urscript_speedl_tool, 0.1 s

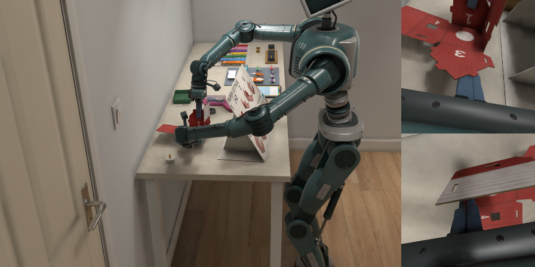R -54 935 2041, -5 98 -17, -20 -18 -96, 1. L -73 959 1867, 16 51 85, 98 1 -19, 0. Base. Camera 1871, -2 45 89, 100 5 0

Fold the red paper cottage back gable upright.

speedl(in_tool([0.001, 0.021, 0.100, 0.57, 0.02, -0.01]), a=5) # right
rq_move(248) # right
speedl(in_tool([-0.056, 0.007, 0.108, 0.00, 0.00, 0.00]), a=5) # left
rq_move(255) # left
set_base([0.000, 0.000, 0.00])
